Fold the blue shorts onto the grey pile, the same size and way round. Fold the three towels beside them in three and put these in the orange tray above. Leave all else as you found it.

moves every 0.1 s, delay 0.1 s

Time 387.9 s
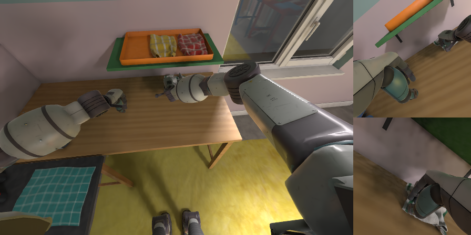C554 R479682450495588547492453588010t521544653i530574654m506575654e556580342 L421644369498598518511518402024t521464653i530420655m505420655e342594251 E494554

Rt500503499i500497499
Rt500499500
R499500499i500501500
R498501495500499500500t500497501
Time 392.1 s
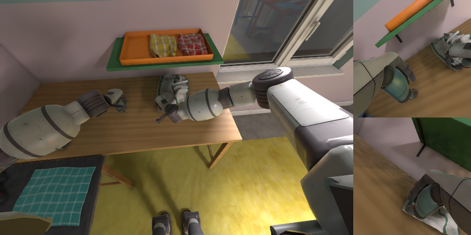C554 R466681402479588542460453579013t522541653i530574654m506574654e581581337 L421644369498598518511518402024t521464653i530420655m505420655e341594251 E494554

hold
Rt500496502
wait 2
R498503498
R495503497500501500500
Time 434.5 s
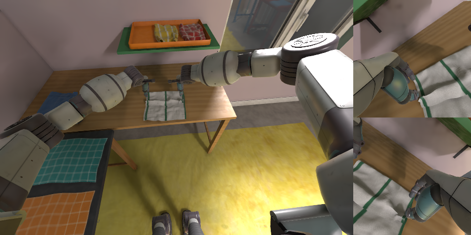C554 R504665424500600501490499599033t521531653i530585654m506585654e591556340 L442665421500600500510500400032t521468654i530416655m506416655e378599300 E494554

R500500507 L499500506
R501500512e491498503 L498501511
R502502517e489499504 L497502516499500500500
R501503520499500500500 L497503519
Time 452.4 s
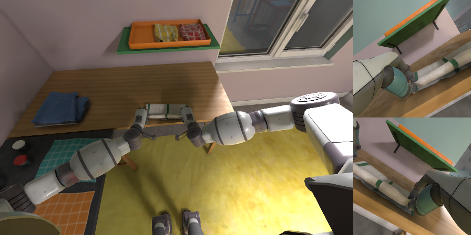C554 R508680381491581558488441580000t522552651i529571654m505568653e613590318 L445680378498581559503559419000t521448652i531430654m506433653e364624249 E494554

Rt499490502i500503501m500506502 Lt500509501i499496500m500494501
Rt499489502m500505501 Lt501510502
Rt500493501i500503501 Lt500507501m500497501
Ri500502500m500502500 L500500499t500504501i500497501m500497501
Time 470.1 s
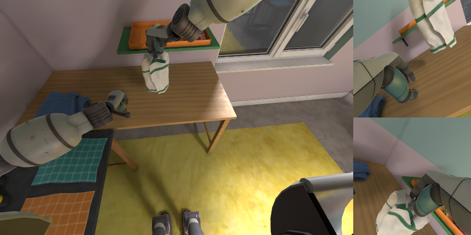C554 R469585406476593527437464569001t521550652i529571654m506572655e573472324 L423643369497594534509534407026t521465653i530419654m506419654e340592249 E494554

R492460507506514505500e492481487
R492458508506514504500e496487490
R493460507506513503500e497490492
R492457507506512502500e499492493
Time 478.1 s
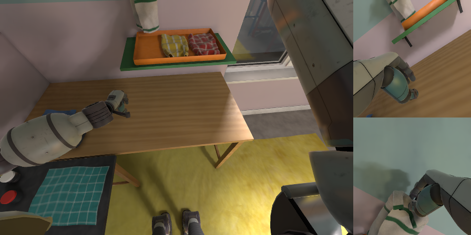C554 R450533479494577563493437577001t520550651i529571654m506572655e536501341 L423644370497594534509534407026t521465653i530419654m506419654e340592249 E494554

R499517505e496511503
R500517500
R501515499
R501510499e505508503
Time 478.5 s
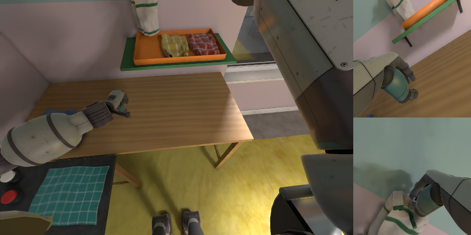C554 R449540482494577564492436576001t520550651i529571655m506572655e533506342 L423644370497594534509534407026t521465653i530419654m506419654e340592249 E494554

hold
hold
hold
hold
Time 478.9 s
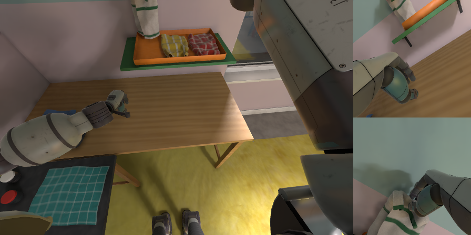C554 R450542482494576564493436576001t520550651i529571655m506572655e534508343 L423644370497594534509534407026t521465653i530419654m506419654e340592249 E494554

hold
hold
hold
hold
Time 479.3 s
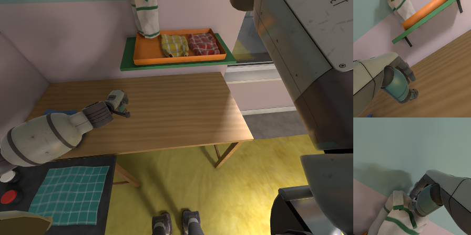C554 R450542482494576564493436576001t520550651i529571655m506572655e534508343 L423644370497594534509534407026t521465653i530419654m506419654e340592249 E494554

hold
hold
hold
hold
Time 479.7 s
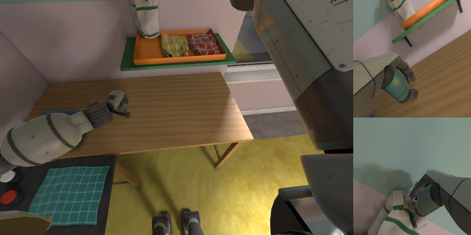C554 R450542482494576564493436576001t520550651i529571655m506572655e534508343 L423644370497594534509534407026t521465653i530419654m506419654e340592249 E494554

hold
hold
hold
hold
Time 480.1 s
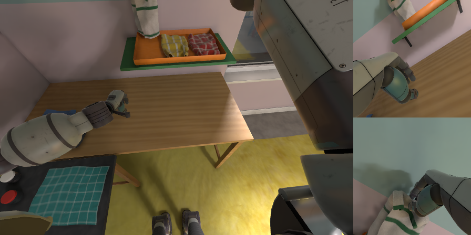C554 R450542482494576564493436576001t520550651i529571655m506572655e534508343 L423644370497594534509534407026t521465653i530419654m506419654e340592249 E494554

hold
R500504499
R501508497
R502513495
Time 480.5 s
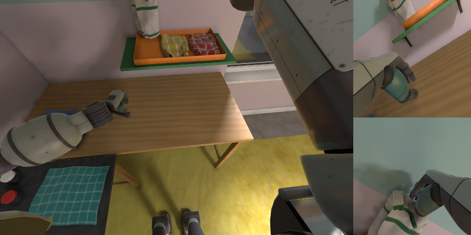C554 R450542482494576564493435576001t520550651i529571655m506572655e534509343 L423644370497594534509534407026t521465653i530419654m506419654e340592249 E494554

R504515492499500501500
R503516487498500500500
R503517483497500500500e514495500
R501517480e513494499
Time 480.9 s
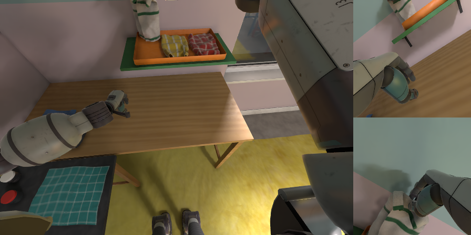C554 R451548479494577563493436577001t520550651i529571655m506572655e539509344 L423644370497594534509534407026t521465653i530419654m506419654e340592249 E494554

R502517480497500500500
R500518480497500500500
R502519482496500499500
R502521483496500499500
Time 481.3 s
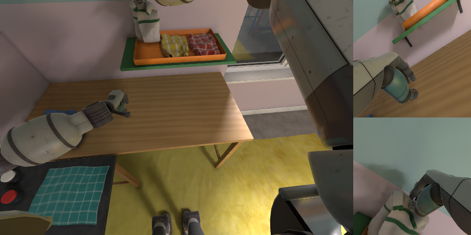C554 R451555471494579561493439579001t520550651i529571654m506572655e544508344 L423644370497594534509534407026t521465653i530419654m506419654e340592249 E494554

R502519483496500500500
R502519483497500500500e515512503
R501519483497500500500e514513504
R502520484496500499500
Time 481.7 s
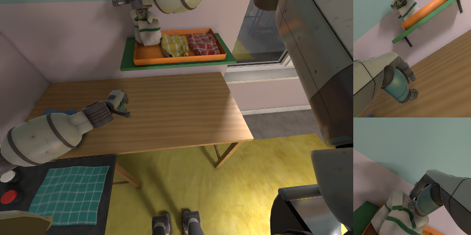C554 R452562464494581558492442581001t520550651i529571654m506572655e549510344 L423644370497594534509534407026t521465653i530419654m506419654e340592249 E494554

R502519484495500499500 L500500500
R501518484495500499500
R500520483495500500500
R502522484494500500500e504503500
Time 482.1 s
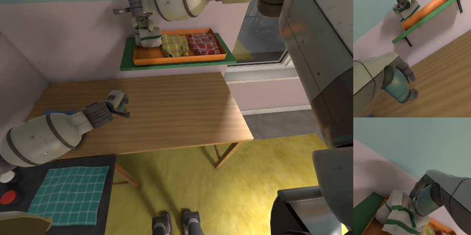C554 R453570456495585553492447584001t520550651i529571654m506572655e553512345 L423643370497594534509534407026t521465653i530419654m506419654e340592249 E494554

R502520485494500499500e504501500
R502518486494500499500e503500500
R501523485493500499500e502504501
R501521487491500499500e502503500
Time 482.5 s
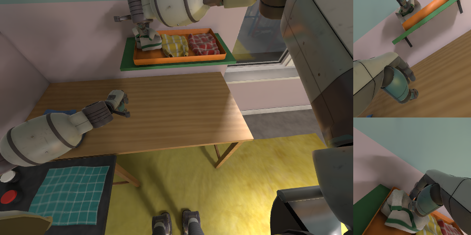C554 R453579450495589546491453588001t520550651i529571654m506572655e555514346 L423644370497594534509534407026t521465653i530419654m506419654e340592249 E494554

R501518487490500499500e500501500
R501521488489500499500
R501519489491500499500t505526489
R500511493493500499500
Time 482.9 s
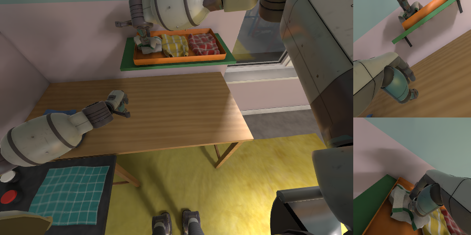C554 R454588445496594535491465593001t520550652i529571654m506572655e555515346 L423644370497594534509534406026t521465653i530419654m506419654e340592249 E494554

R501508495495500499500
R500505497497500500500
hold
hold
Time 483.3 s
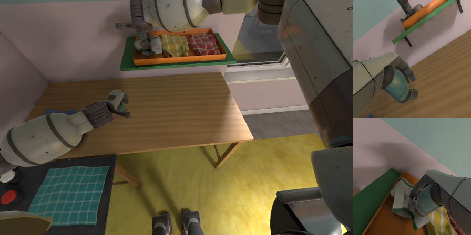C554 R454592442497596528490472595001t520550652i529571654m506572655e555516346 L423644370497594534509534407026t521465653i530419654m506419654e340592249 E494554

R500500500
hold
hold
R500500499499500500500
R500501498498500500500
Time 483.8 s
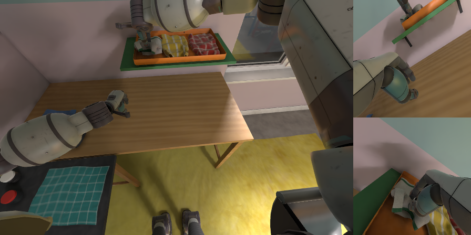C554 R454592442497596528491472596001t520550652i529571654m506572655e556516346 L423644370497594534509534407026t521465653i530419654m506419654e340592249 E494554

R501501496498500500500
R501502495497500499500
R501502495497500499500
R500502495497500500500
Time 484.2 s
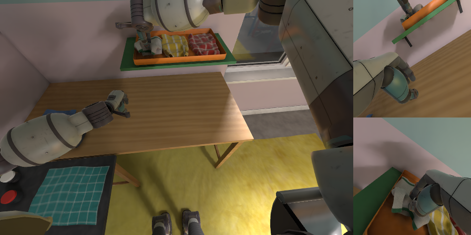C554 R454592441497597526491474596001t520550652i529571654m506572655e556516346 L423644370497594534509534407026t521465653i530419654m506419654e340592249 E494554

R500503495497500500500
R501503495497500500500
R501502495497500499500e499496499
R501502495497500499500e498496499
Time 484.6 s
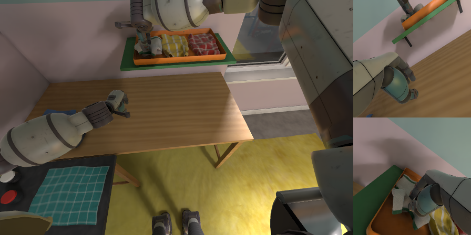C554 R454594438498598521490479597001t520550652i529571654m506572655e556516346 L423644370497594534509534407026t521465653i530419654m506419654e340592249 E494554

R500502495496500500500
R500503495496500500500
R501503495497500500500
R501502495497500499500
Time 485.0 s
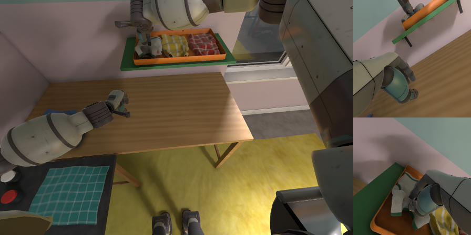C554 R455595436498599516490484598001t520550652i529570654m506572655e556516346 L423644370497594534509534407026t521465653i530419654m506419654e340592249 E494554

R501502495497501500500
R500503495497501500500
R500503495497500500500
R500502495497500499500
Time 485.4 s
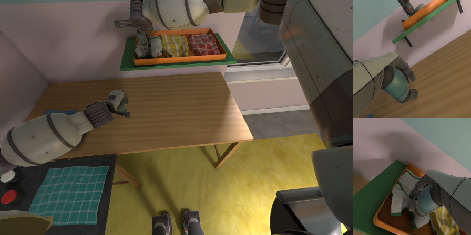C554 R455596434498599513491487599001t520550652i529570654m506572655e556516346 L423644370497594534509534407026t521465653i530419654m506419654e340592249 E494554

R501503495497500499500
R501503495497500500500
R501503496496500500500
R500503496496500500500
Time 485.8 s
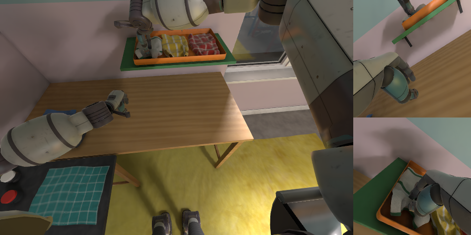C554 R455597432499600509491491599001t520550652i529570654m506572655e557517346 L423644370497594534509534407026t521465653i530419654m506419654e340592249 E494554

R500504497497500499500
R500506497497500500500
R500506498497500500500
R500506498497500500500e497501500
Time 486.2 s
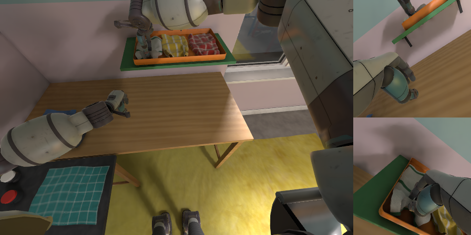C554 R455598430500600504491496599001t520549652i529570654m506572655e556518346 L423644370497594534509534407026t521465653i530419654m506419654e340592249 E494554

R500506499497500499500e496500500
R500504499
R500504499498500500500
hold
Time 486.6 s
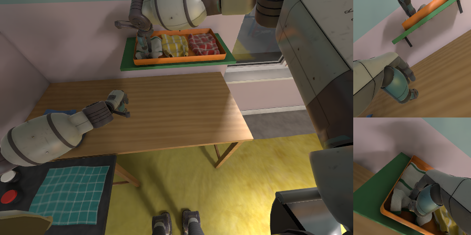C554 R455600430500600501491499600001t520549652i529570654m506572655e555518347 L423644370497594534509534407026t521465653i530419654m506419654e340592249 E494554

hold
hold
hold
R500500501
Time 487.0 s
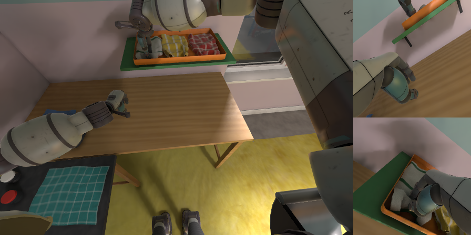C554 R455601429500600499491501600001t520549652i529570654m506572655e555518346 L423644370497594534509534407026t521465653i530419654m506419654e340592249 E494554

R501501502
R501501504
R501501504
R500501505501500500500
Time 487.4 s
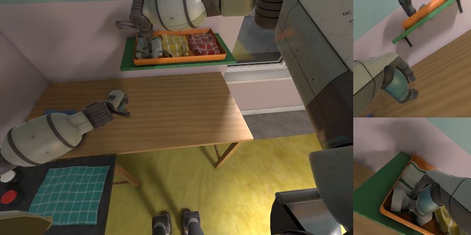C554 R456601430500600499491501600001t520549652i529570654m506572655e555519347 L423644370497594534509534407026t521465653i530419654m506419654e340592249 E494554

R500501506
R501501507
R501501506
R500501506
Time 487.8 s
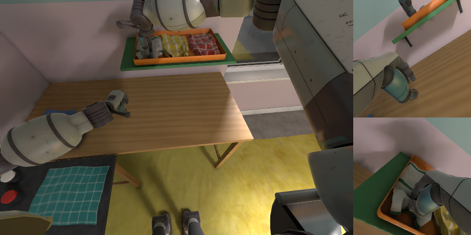C554 R456601432500600500491500600001t520549652i529570654m506572655e555520347 L423644370497594534509534407026t521465653i530419654m506419654e340592249 E494554

R500501505499500500500
R500501504
R500501503
hold
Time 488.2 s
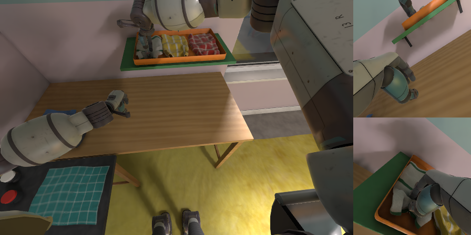C554 R456601434500600499491501600001t520549652i529570654m506572655e554521347 L423644370497594534509534407026t521465653i530419654m506419654e340592249 E494554

R500501501
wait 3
R500503500
R500504500
hold
R500503501
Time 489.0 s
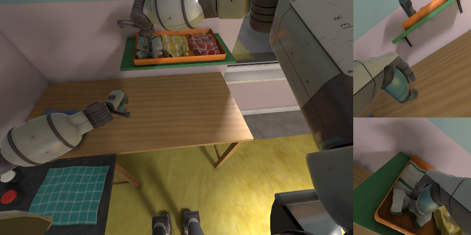C554 R456602434500600499491501600001t520549652i529570654m506572655e553521347 L423644370497594534509534407026t521465653i530419654m506419654e340592249 E494554

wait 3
R500502500
hold
hold
R500502501
hold
hold
Rt505526489
Rt504519493i500486495m500492497
Rt502505498i500495498m500497498
Rt501495501i500501500m500501500
Rt501494501i500502500
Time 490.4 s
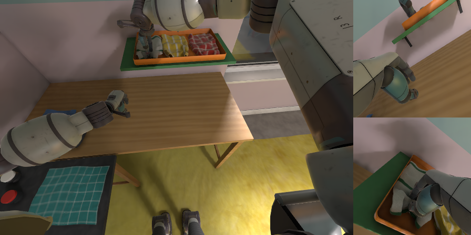C554 R456602435500600499491501600002t520549652i530570654m505571654e553521347 L423644370497594534509534407026t521465653i530419654m506419654e340592249 E494554

Rt501494501i500502500
Rt501495501i500503500m500502500
R500501500t501495501i500504501m500503501
R500502500m500504500
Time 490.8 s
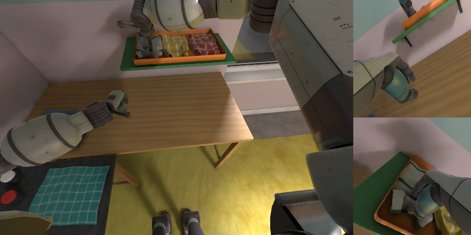C554 R456602434500600499491501600010t521542653i530573654m506572654e553521347 L423644370497594534509534407026t521465653i530419654m506419654e340592249 E494554

Rt500498500i500503500m500505500
R500503501m500505500
R500503501m500504501
R500503501i500503500m501504500
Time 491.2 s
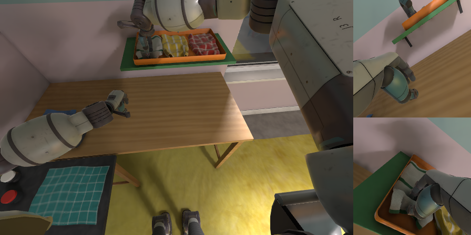C554 R456602435500600499491501600017t522539654i530576654m506577654e553522347 L423644370497594534509534407026t521465653i530419654m506419654e340592249 E494554

Rt499498500i500504501m501504501
R500504501i500505501m500504501
Rt499496500i500506501m500505501
Rt500496499i500506500
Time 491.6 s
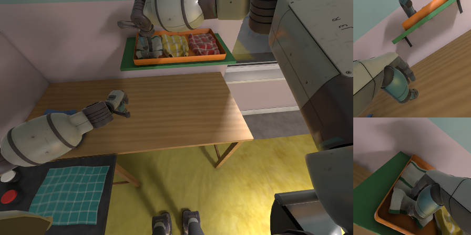C554 R456603435500600500491500600021t521538653i530578654m506580654e553522347 L423644370497594534509534407026t521465653i530419654m506419654e340592250 E494554

R500503501t500496499i500506500
R500503501t500496500i500506501m499504501
Rt500496500i500506501m499505501
R500503501t501496501i500507501m499507501
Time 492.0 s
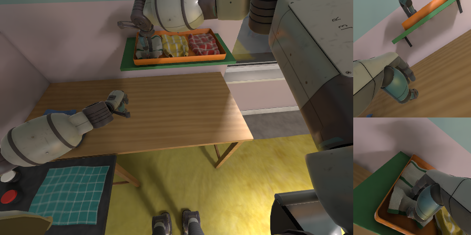C554 R456603435500600500491500600028t521533653i530582654m506583654e553522347 L423644370497594534509534407026t521465653i530419654m506419654e340592250 E494554

Rt501498501i501507501
Rt500498500i501507500m500506501
Ri501506500m500505501
Rt500497500i500505500
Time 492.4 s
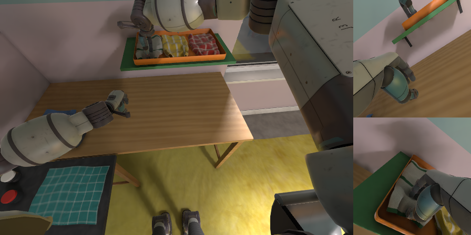C554 R456602435500600500491500600036t521530653i530587655m505587654e553522348 L423644370497594534509534407026t521465653i530419654m506419654e340592250 E494554

Rt500496500i500505500m500505500
R500503501t500495500i500505500m500506500
Rt500495500i500505500m500506501
R500503502t501494500i500505500m500506501
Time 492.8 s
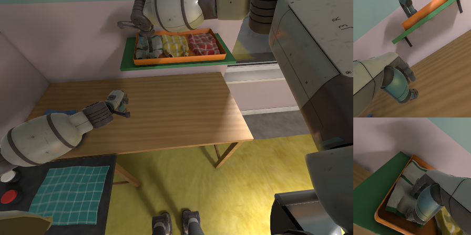C554 R456603435500600500491500600043t521527653i530592654m506591654e553522347 L423644370497594534509534407026t521465653i530419654m506419654e340592250 E494554

Rt501495500
Rt501494500i500505501m500507501
Ri500503501
hold
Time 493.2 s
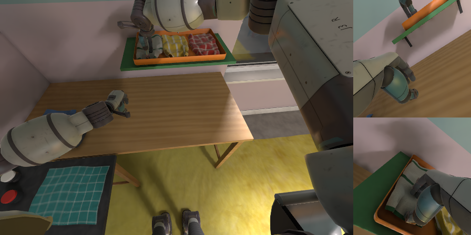C554 R456603435500600500491500600055t522521653i530597654m506595654e553522347 L423644370497594534509534407026t521465653i530419654m506419654e340592250 E494554

Rt500505500i500498500m500499500
Rt500514499i500492499m500495500
Rt501522497i500487498m500492499
Rt501520496i500486498m500492499
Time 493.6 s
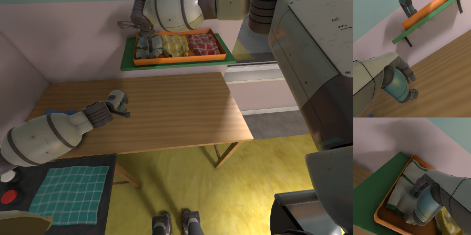C554 R456602435500600500491500600051t522524653i530596655m506596654e553522347 L423644370497594534509534407026t521465653i530419654m506419654e340592250 E494554

Rt500509498i500492499m500494499
Rt499500501i500497500m500496500
Rt499495502i500501501m500498501
Ri500501501
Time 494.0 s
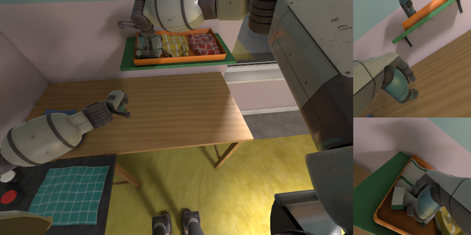C554 R456603435500600500491500600024t523541650i530584653m506588653e553522347 L423644370497594534509534407026t521465653i530419654m506419654e340592249 E494554

Rt500497501m500499501
Rt500498501
Rt500498501
Rt500496501i500503501m500501501
R500503499t500490501i500508501m500506501
Rt500486501i500511501m500509501
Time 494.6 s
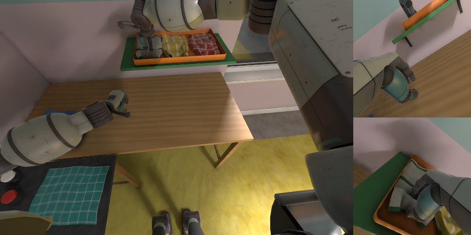C554 R456603435500600500491500600030t522535653i530584654m506586654e553522347 L423644370497594534509534407026t521465653i530419654m506419654e340592249 E494554

Rt500488500i500510500m500509500
Ri500508500m500508500
Ri500506500m500506500
Rm500505501
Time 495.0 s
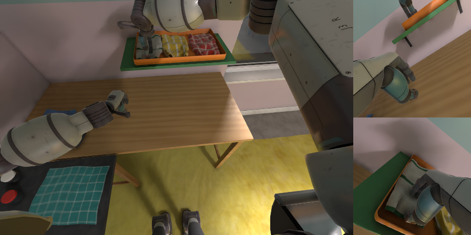C554 R456603435500600500491500600053t521521653i530594654m506594654e553522348 L423644370497594534509534407026t521465653i530419654m506419654e340592250 E494554

Ri500504500m500504501
R500502500m500504501
Rt500499500i500504501m500505501
R500502500
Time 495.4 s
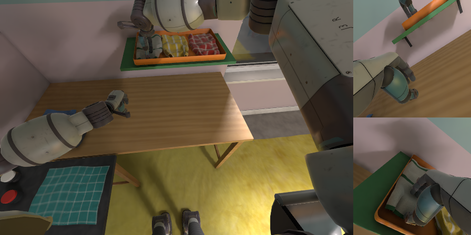C554 R456603435500600500491500600058t522520653i530598654m506598654e553522347 L423644370497594534509534407026t521465653i530419654m506419654e340592250 E494554

R500501500t500498500m500504501
hold
R500502500t500498500m500503501
R500502499m500502501
Rt500498501i500501500m500503501
R501501499t500498500
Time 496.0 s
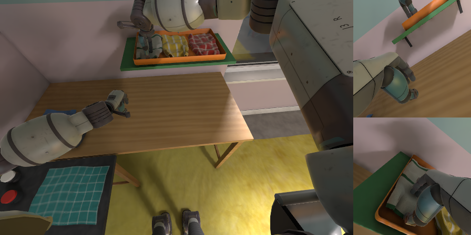C554 R456602434500600500491500600063t521518653i530601655m506601655e554522347 L423644370497594534509534407026t521465653i530419654m506419654e340592249 E494554

Rt500498500i500501499m500503500
R500502499m500502500
R500502499t500498500m500502500
Rt500498500
R500501499t500498500
